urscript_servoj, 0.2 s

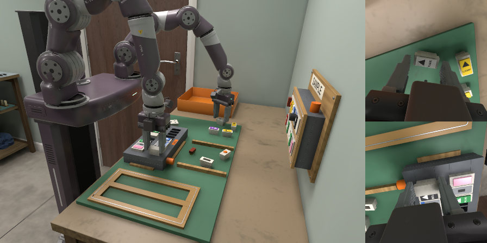R joints -16 17 34 118 -1 11 106, 326 -115 82, -1 0 -100, -100 0 1, 44. L joints 16 40 29 79 -1 32 44, 480 308 53, -1 1 -100, 86 -51 -1, 55. Torso joints 717. Base. Camera 630 -747 481, -28 87 -40, 95 32 3
servoj([-0.2713, 0.2984, 0.5892, 2.0663, -0.0118, 0.1944, 1.8558]) # right
rq_move(136) # right
servoj([0.2736, 0.6937, 0.5023, 1.3829, -0.0124, 0.5647, 0.7744]) # left
rq_move(106) # left
set_torso([0.717])
set_base([0.000, 0.000, 0.0000])

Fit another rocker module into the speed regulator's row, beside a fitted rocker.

servoj([-0.2711, 0.3332, 0.6098, 2.0466, -0.0146, 0.1568, 1.8581]) # right
rq_move(163) # right
servoj([0.2735, 0.7127, 0.5072, 1.3729, -0.0128, 0.5495, 0.7749]) # left
set_base([0.000, 0.000, 0.0001])
